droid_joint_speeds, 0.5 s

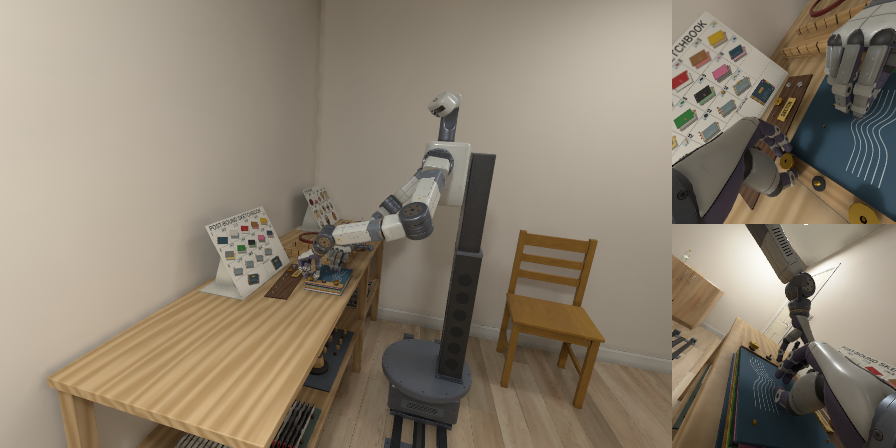R joints 40 -9 -89 50 1 16 40, 430 312 50, 13 66 -74, 14 73 67, 9, tips 15 38 122, 24 61 125, 7 61 125, -10 40 66, -21 39 59. L joints 6 61 -23 85 83 -41 -36, 490 436 55, 0 1 -100, -86 50 1, 25, tips 15 -26 124, 24 -66 125, 6 -67 125, -10 -39 62, -22 -40 55. Torso joints 798. Base. Camera 41 1583 590, 29 -92 -25, -95 -31 5

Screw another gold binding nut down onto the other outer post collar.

[0.00, 0.00, 0.00, -0.01, 0.00, 0.01, 0.00, 0.55, 0.000, 0.000, 0.000, 0.000, 0.000, 0.000, 0.000, 0.000, 0.000, 0.000, 0.000, 0.000, 0.000, 0.000, 0.000, -0.31, -0.61, 0.61, 0.43, -1.96, -0.66, 2.20, 0.74, 0.000, 0.000, 0.000, 0.000, 0.000, 0.000, 0.002, 0.000, 0.000, 0.000, 0.000, 0.003, 0.000, -0.002, 0.002, 0.001, 0.000, 0.000, 0.000]
